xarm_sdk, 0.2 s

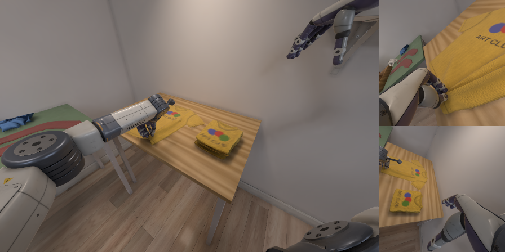R 386 -491 416, 0 0 -100, 100 0 0, 96, tips 15 -12 123, 21 106 124, 4 106 125, -13 107 122, -28 104 102. L 689 -24 44, 0 0 -100, -81 -58 0, 0, tips 15 -37 125, 22 -52 126, 5 -52 125, -13 -47 122, -28 -49 109. Base. Head -21 36. Camera 132 -31 463, 76 -29 -58, -35 -94 0
right.set_servo_cartesian([385.8, -491.3, 416.1, -180.0, 0.0, 90.0])
right.set_gripper_position(850)
right.move_thumb(15.0, -12.0, 123.1)
right.move_index(21.1, 105.6, 124.2)
right.move_middle(4.0, 106.3, 125.3)
right.move_ring(-12.5, 106.7, 121.6)
right.move_little(-28.1, 104.4, 102.2)
left.set_servo_cartesian([689.3, -24.0, 44.3, -179.9, -0.1, -54.4])
left.set_gripper_position(1)
left.move_thumb(14.8, -36.9, 124.8)
left.move_index(21.7, -52.0, 126.0)
left.move_middle(5.5, -51.9, 125.5)
left.move_ring(-12.6, -46.8, 121.5)
left.move_little(-28.0, -48.8, 109.3)
base.move(0.0, 0.0, 0.0)
head.move(-20.6, 35.6)

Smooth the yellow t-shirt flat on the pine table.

right.set_servo_cartesian([385.7, -491.3, 416.1, -180.0, 0.0, 90.0])
left.set_servo_cartesian([683.5, -20.1, 43.1, -179.9, 0.0, -54.4])
left.move_thumb(20.2, -76.4, 103.8)
left.move_index(18.5, -29.3, 114.8)
left.move_middle(5.2, -41.5, 119.7)
left.move_ring(-12.5, -47.2, 121.1)
left.move_little(-27.9, -49.5, 109.3)
base.move(-0.1, 0.0, 0.0)
